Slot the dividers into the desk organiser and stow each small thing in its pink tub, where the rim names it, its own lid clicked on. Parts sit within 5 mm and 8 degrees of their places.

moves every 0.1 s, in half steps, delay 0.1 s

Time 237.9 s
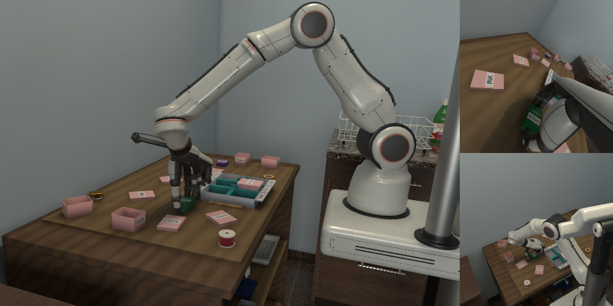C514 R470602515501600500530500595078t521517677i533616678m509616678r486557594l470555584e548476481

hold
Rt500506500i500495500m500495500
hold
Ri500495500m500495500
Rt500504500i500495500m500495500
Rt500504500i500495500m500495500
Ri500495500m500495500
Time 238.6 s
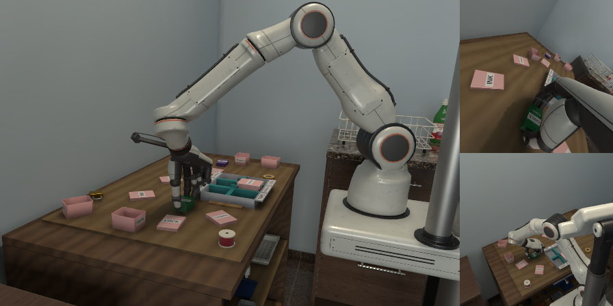C514 R470602515501600500530500595067t521522677i533610678m509611678r486557594l470555584e548476481

Rt500500499i500499500m500495500
R503498500t500503499i500498499m500499499
Rt501506499i500498499m500499499r500501496l500501497
Rr500500496l501500496
R503486500i500498500m500498500r500500496l501501496
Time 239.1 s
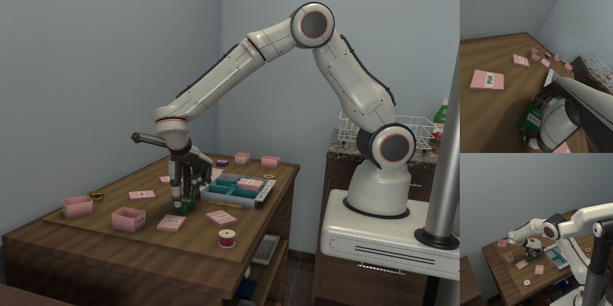C514 R470602515501600500530500595061t521524676i534606678m509607678r486557593l470556584e548476481

R503468500t500505500i500497500r500500496l501501496
R506448508501498502500r500500496
R513432518500494500500r500501496l500501497
R526436538500488500500
R541458566500478500500
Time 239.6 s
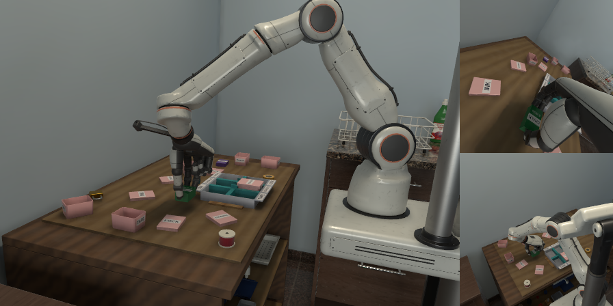C514 R471594516500600500529500596061t521525677i534606678m509607678r486557587l470557578e554471481

R553484583500472500500r500502498l500500499
R557494587500470500500
R558496589500470500500
R558498589503470500500
R558498589503472500500
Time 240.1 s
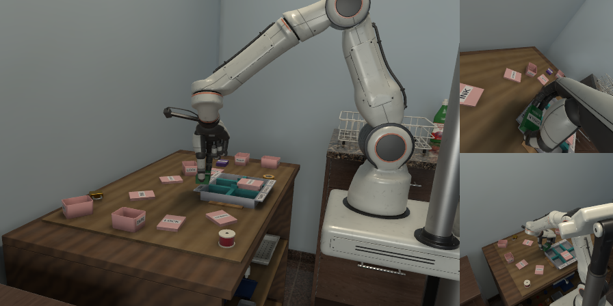C514 R484586538501600499503501600061t521525677i534606678m509607678r486559584l469558576e572462487

R557498587503472500500
R557498587503470500500
R558498589503470500500
R555498589502472503500
R555498589501470502500
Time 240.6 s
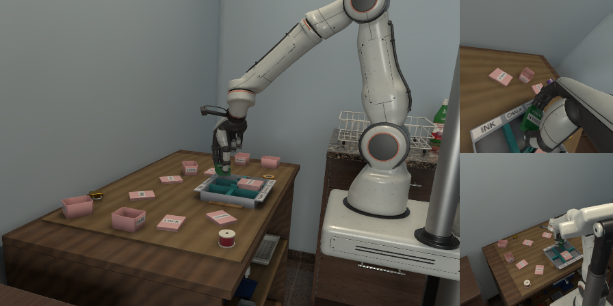C514 R500586562501600499474501597061t521525677i534606678m509607678r486559584l469558576e585459491

R552498581503474500500
R542496564503480500500
R531496549503484500500
R529496546503486500500
R528498544501486502500
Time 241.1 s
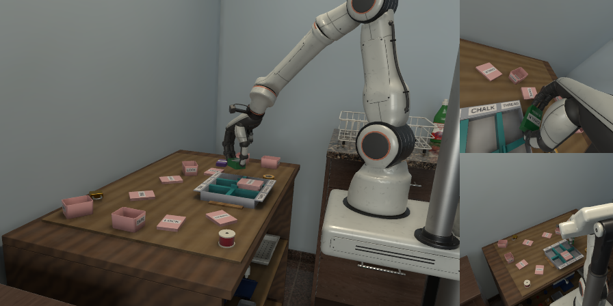C514 R511587580501600499454501589061t521525677i534606678m509607678r486559584l469558576e589459496

R524496539501488502500
R522496533503490500500
R522498531502490499500
R522498531500490500500
R522498533501490502500
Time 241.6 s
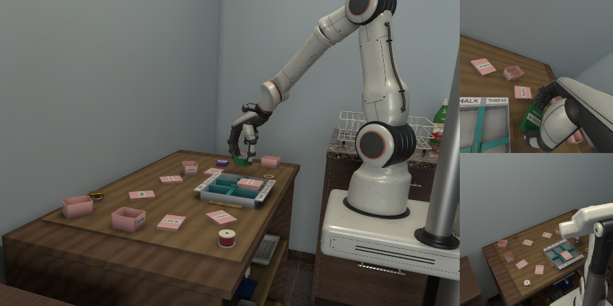C514 R518587591501600500442501582061t521525677i534606678m509607678r486559584l469558576e590459500

R524498537501488502500
R526498538502486499500
R524498539502486499500
R524498539501486502500
R533498552501482502500
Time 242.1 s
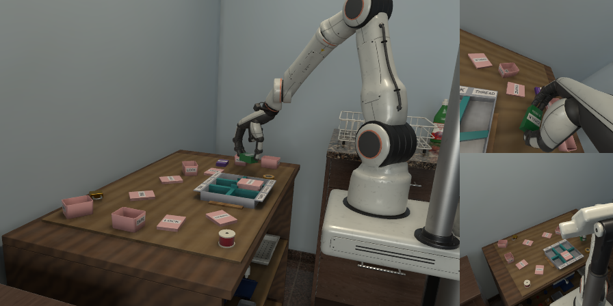C514 R524587601501600500434501575061t521525677i534606678m509607678r486559584l469558576e590461507

R545498568500476500500
R552498581500472500500
R554496587501472502500
R554498587501472502500
R554498584502472499500
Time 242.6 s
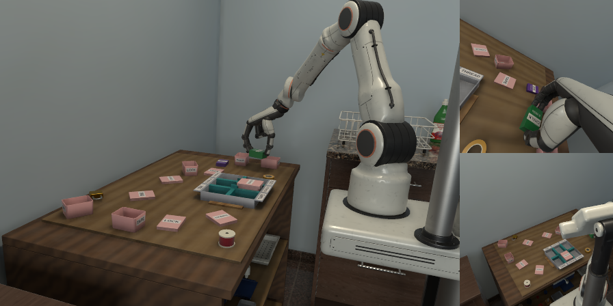C514 R537587621501600500418500557061t521525677i534606678m509607678r486559584l469558576e591467522

R549498573502474499500
R537498557501480502500
R523498535501488502500
R509498513
hold
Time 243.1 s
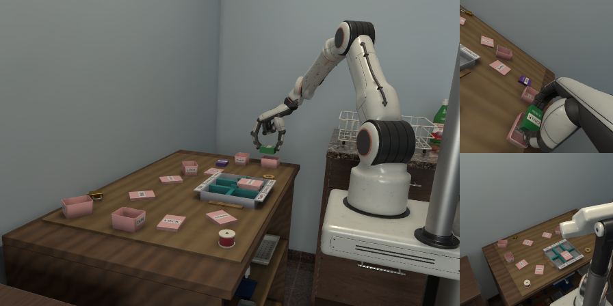C514 R548587639500600500407500537061t521525677i534606678m509607678r486559584l469558576e595478539

hold
hold
hold
R499496496
hold
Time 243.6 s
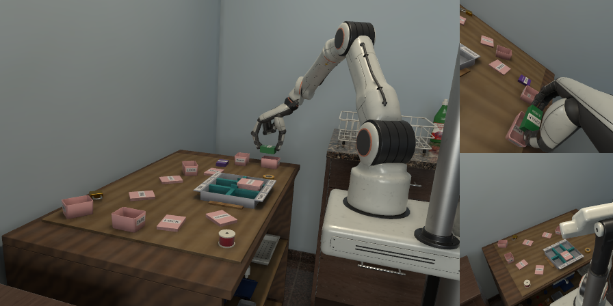C514 R548587640500600500407500538061t521525677i534606678m509607678r486559584l469558576e595478539

hold
R502498496
R510502490499500498500
R518508487
R516524488500502500500
R510536493
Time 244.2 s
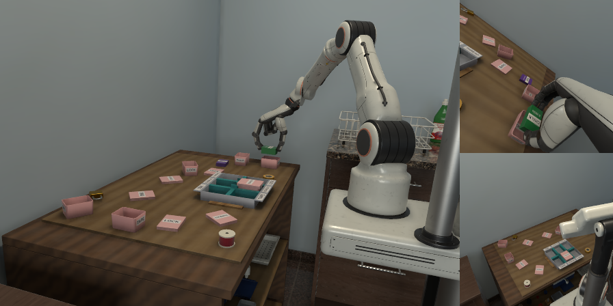C514 R550588638501600500407501538061t521525677i534606678m509607678r486559584l469558576e595477538

R502534496
R500524497
R500512497
hold
hold
